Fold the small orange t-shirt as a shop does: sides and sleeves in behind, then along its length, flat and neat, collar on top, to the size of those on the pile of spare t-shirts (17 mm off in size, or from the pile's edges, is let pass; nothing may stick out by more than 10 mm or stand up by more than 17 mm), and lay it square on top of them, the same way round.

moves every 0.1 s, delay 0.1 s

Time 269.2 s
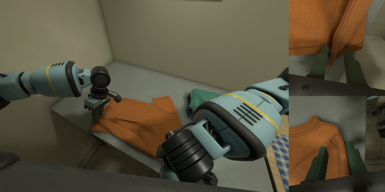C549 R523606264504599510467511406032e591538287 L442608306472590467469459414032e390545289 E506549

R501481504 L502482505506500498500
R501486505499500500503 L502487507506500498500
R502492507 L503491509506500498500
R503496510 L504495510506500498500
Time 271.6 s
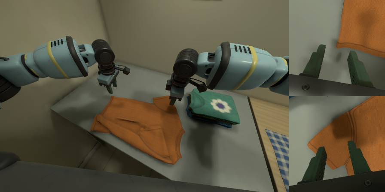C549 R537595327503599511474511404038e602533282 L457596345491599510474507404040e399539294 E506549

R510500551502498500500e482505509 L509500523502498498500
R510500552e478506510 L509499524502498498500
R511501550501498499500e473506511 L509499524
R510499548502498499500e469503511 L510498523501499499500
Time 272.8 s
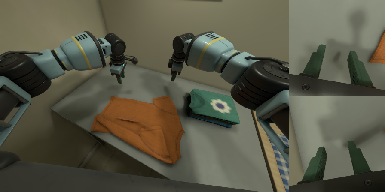C549 R546595370503599514480514403038e573538291 L465596365493599514479512403040e416540301 E506549

hold
B499501500
B492505499
B479512496
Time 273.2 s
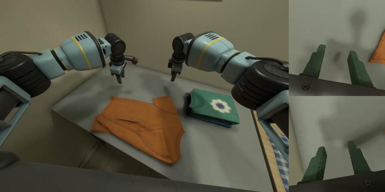C549 R546595370503599514480515403038e573538291 L465596365492599514479512403040e416540301 E506549

B466519493
B457524492
B455525492
B459523493
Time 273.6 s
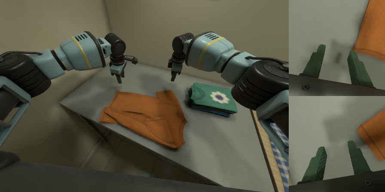C549 R546595370503599514480515403038e575538294 L465596365492599514479512403040e418540304 E506549

L501501502 B469517495
B483510497
hold
hold
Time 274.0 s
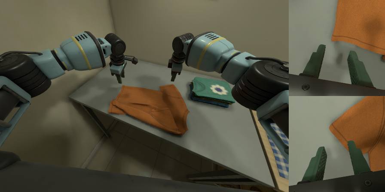C549 R546594371504599515480515403038e574539292 L465596365493599515479513403040e417540302 E506549

hold
hold
hold
hold
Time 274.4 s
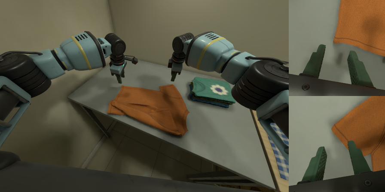C549 R546595370503599514480515403038e573538291 L465596365493599514479512403040e416540301 E506549

hold
hold
R499500497 L499500498 B502499500
R498500494 L498500495 B505498501
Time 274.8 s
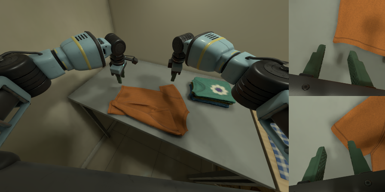C549 R546595370503599514480515403038e573538291 L465596365493599514479512403040e416540301 E506549

R499500493 L498500493 B508498501
R498501491 L497501491 B511497501
R496500489 L496501489 B512496501
R497500488 L497500489 B512496501
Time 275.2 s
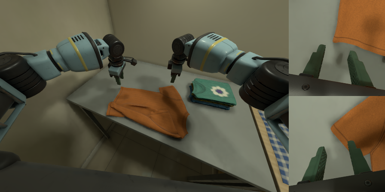C549 R545595366504599515480515403038e578538290 L464596361493599514479512403040e413540300 E506549

R498500488 L497499490 B511497501
R498500491500501500500 L497500491500501500500 B509497501
R497499494 L498501494 B507498501
R499499496 L499500497
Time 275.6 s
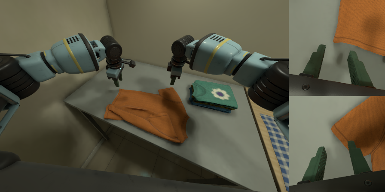C549 R544595362504599515479515403038e583537289 L462596357493599514479513403040e409540298 E506549

hold
hold
hold
hold
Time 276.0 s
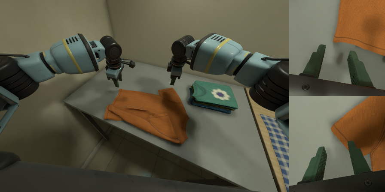C549 R544595361504599515479515403038e584537289 L462596357493599514479512403040e408540299 E506549

R500504501499500501500 L500504501499500500500
R500507500498500502500 L500507501498500500500
R501511501497500502500 L501511501497500499500
R501513501496499502500 L502512501496500499497
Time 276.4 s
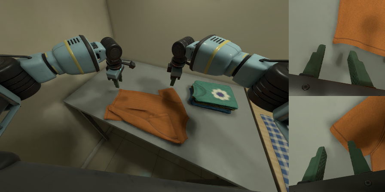C549 R544597361502599513479513403038e583538289 L462598357493599512479510403040e409541299 E506549

R501513501496499503500 L501513502496500499500
R500512501496500503500 L500513502496500499500
R500513501496500503500 L501513501496500499500
R500513501496500503500 L501512501496500500500
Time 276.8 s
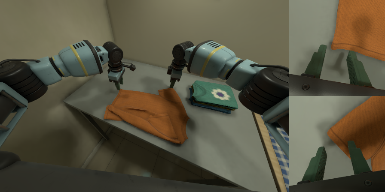C549 R544603362498600506479506402038e580542290 L463604358494600506479505402037e411544300 E506549

R501511501496500502500 L501511502497500500500
R500509500497500502500 L501508502497500500500
R500505500 L500504501
hold
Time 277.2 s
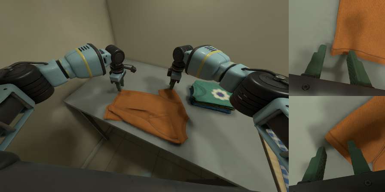C549 R544607362494600501479500402038e577546290 L463608358495600501479500402037e415547301 E506549

hold
hold
R501504501 L500504499
R501508501 L500508499
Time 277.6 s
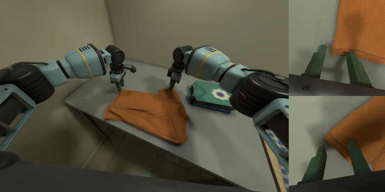C549 R544607362494600501479500402038e577546291 L463608358495600501479500402037e415547301 E506549

R500510500499500500500 L500510499499500500500
R500509500 L500509500
R500509501 L500509500499500500500
R501508501500500499500 L499509499
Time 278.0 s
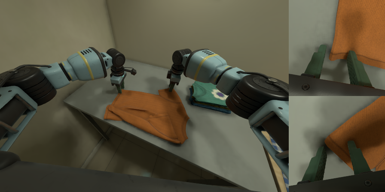C549 R544611362494600501479499402038e575548291 L463612358495600500479499402037e415549301 E506549

R500505500 L500506499
L500502500
hold
hold
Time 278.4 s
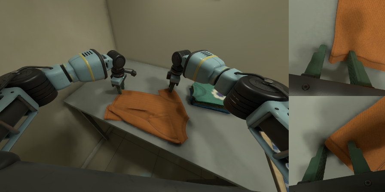C549 R544612363495600500479499402038e574549291 L463614358495600500479498402037e415550301 E506549

R500504500500500500493 L500501500499500500494
hold
R501504500500500500497 L500501501500500500500
R501504500500500500490
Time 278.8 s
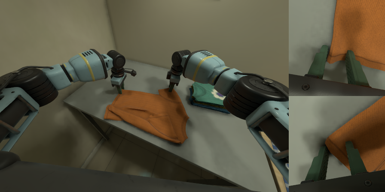C549 R544612363495600500479499402029e574549291 L463614358495600499479498402031e416550301 E506549

R500504501500500500494 L500501501500500500494
R500504501500500500503
hold
hold
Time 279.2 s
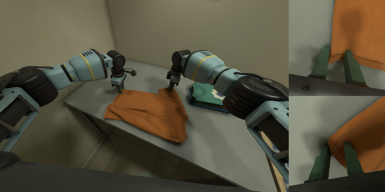C549 R544612363495600500479499402025e573549291 L463614358495600499479498402025e416550301 E506549

hold
hold
hold
hold
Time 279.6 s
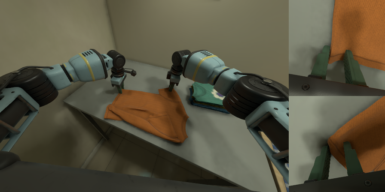C549 R544612363495600500479499402025e573549291 L463614358495600499479498402025e416550301 E506549

hold
hold
hold
hold
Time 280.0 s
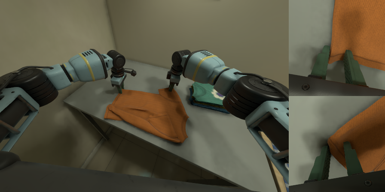C549 R544612363495600500479499402025e573549291 L463614358495600499479498402025e416550301 E506549

hold
hold
hold
hold
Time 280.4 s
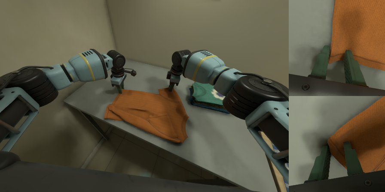C549 R544612363495600500479499402025e573549291 L463614358495600499479498402025e416550301 E506549

hold
hold
hold
hold
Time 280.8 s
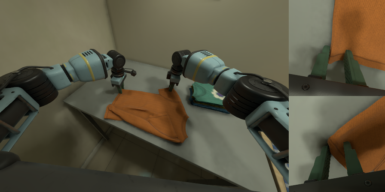C549 R544612363495600500479499402025e573549291 L463614358495600499479498402025e416550301 E506549

hold
hold
hold
hold
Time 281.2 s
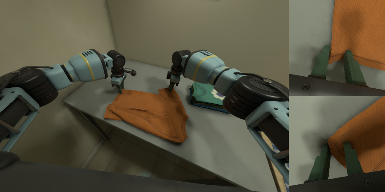C549 R544612363495600500479499402025e573549291 L463614358495600499479498402025e416550301 E506549

hold
hold
hold
hold
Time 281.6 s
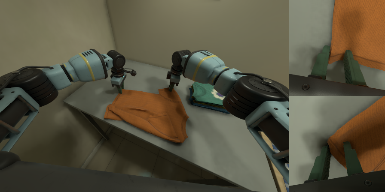C549 R544612363495600500479499402025e573549291 L463614358495600499479498402025e416550301 E506549

hold
hold
hold
hold
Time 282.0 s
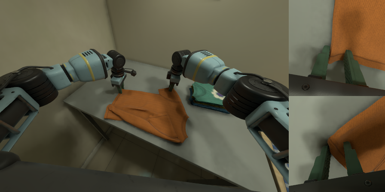C549 R544612363495600500479499402025e573549291 L463614358495600499479498402025e416550301 E506549

hold
hold
hold
hold
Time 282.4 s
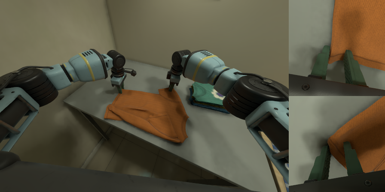C549 R544612363495600500479499402025e573549291 L463614358495600499479498402025e416550301 E506549

hold
hold
hold
hold
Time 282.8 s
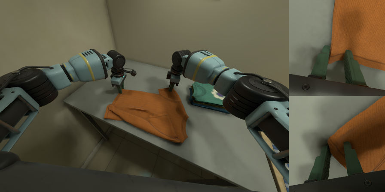C549 R544612363495600500479499402025e573549291 L463614358495600499479498402025e416550301 E506549

hold
hold
hold
hold
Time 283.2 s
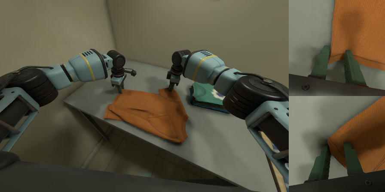C549 R544612363495600500479499402025e573549291 L463614358495600499479498402025e416550301 E506549

hold
hold
hold
hold
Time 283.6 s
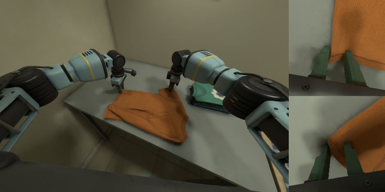C549 R544612363495600500479499402025e573549291 L463614358495600499479498402025e416550301 E506549

hold
hold
R500504500500500500493 L500501500500500500491
hold
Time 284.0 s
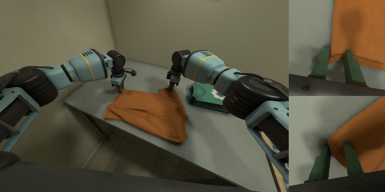C549 R544612363495600500479499402024e573549291 L463614358495600499479498402025e416550301 E506549

hold
hold
R500504500500500500493 L500502501500500500495
hold
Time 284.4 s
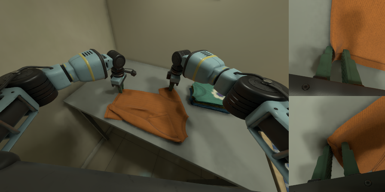C549 R544612363495600500479499402012e573549291 L463614358495600499479498402012e416550301 E506549

hold
hold
R500504500500500500494 L501501501501500500494
R500504500500500500494 L501501501501500500494
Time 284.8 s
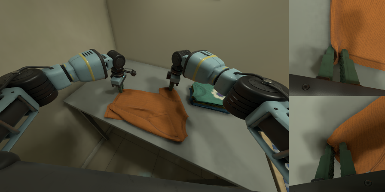C549 R544612363495600500479499402005e573549291 L463614358495600499479498402005e416550301 E506549

L500502501500500500500
hold
hold
hold
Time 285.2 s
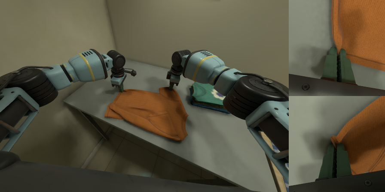C549 R544612363495600500479499402003e573549291 L463614358495600499479498402003e416550301 E506549

hold
hold
hold
hold
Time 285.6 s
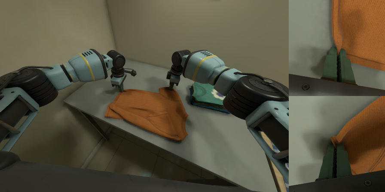C549 R544612363495600500479499402003e573549291 L463614358495600499479498402003e416550301 E506549

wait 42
R500501498
R499499496
R499495493500500499500 L500501500
R498491491 L500501500501500501500
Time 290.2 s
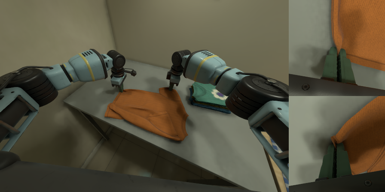C549 R544612361495600500479499402003e575549291 L463614358495600499479498402003e416550301 E506549

R497487489500500499500e514488498
R497485488500500498500 L500500500
R496483486 L500499500501501501500
R495481483500501499500 L500498501
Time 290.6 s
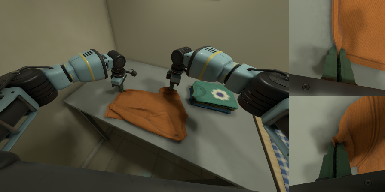C549 R543606356498600500479500402003e581545290 L463614358494600500479499402003e416550301 E506549

R495478482500501499500 L499496501
R494478481499500498500 L499496500501500501500
R493478481499501499500 L499495500501501501500
R492477482 L499494500
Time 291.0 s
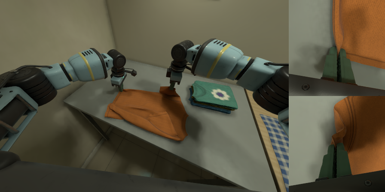C549 R540597348500600500478500402003e588540288 L463612358492600502478500403003e415549301 E506549

R492477482 L498491498501501501500
R492477482500501500500e506485497 L497488495e494490500
R492477482e505483497 L495485492500501501500
R492477482499501500500 L494482489500501501500
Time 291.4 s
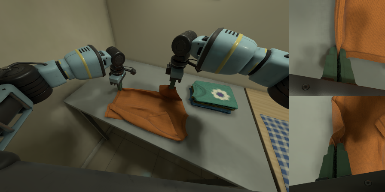C549 R537588341500600501477501403003e591534286 L462609357491600503476501403003e414546300 E506549

R492477482499501500500 L492479488500501501500
R492477483 L492477487500501501500
R492477483500501500500 L492477486500502501500
R492476482500502500500 L491477486500502501500
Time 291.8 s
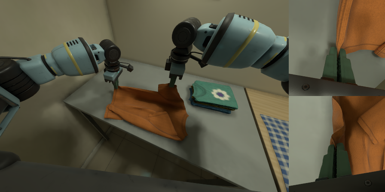C549 R534578333500600500475500403003e593528285 L459600352490599503475501403003e408542298 E506549

R492476482 L491476486500501501500
R492477482499501500500 L491477486500501501500
R492478482499502500500e499486497 L492477487499502501500
R491477482e499484496 L492478488
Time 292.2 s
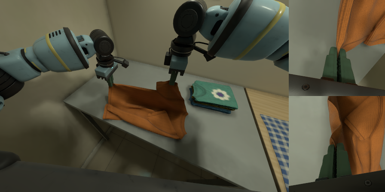C549 R530566325500600500473500404003e594523284 L455588345488599504472501404003e401537296 E506549

R491476483499501501500 L493478489499501500500
R491476483499501501500 L493477489499501500500e491487494
R491477483498502500500 L492476488498502501500e492485494
R490477482498502500500 L492477488498502501500
